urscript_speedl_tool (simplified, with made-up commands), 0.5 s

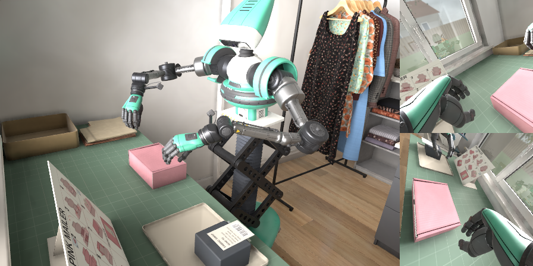R -273 513 1279, 0 100 -1, -21 -1 -98, 15, tips 15 29 125, 21 59 126, 4 58 126, -13 61 122, -27 62 109. L -77 505 960, -38 90 21, 91 33 26, 33, tips 15 -23 124, 21 -71 125, 4 -71 125, -12 -72 122, -28 -74 109. Base. Camera 1440, 1 39 92, 100 -3 0

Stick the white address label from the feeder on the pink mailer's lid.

right: speedl(in_tool([-0.055, -0.027, -0.004, 0.01, 0.01, -0.16]), a=5)
right: rq_move(255)
right: set_thumb([0.000, 0.018, -0.001])
right: set_index([0.000, -0.012, -0.002])
right: set_middle([0.000, -0.011, -0.002])
right: set_ring([0.000, -0.015, 0.000])
right: set_little([0.000, -0.013, 0.000])
left: speedl(in_tool([-0.029, 0.027, -0.068, 0.39, -0.52, 0.10]), a=5)
left: rq_move(166)
left: set_thumb([0.000, 0.000, 0.000])
left: set_index([0.000, 0.000, 0.000])
left: set_middle([0.000, 0.000, 0.000])
left: set_ring([0.000, 0.000, 0.000])
left: set_little([0.000, 0.000, 0.000])
set_base([0.000, 0.000, 0.000])
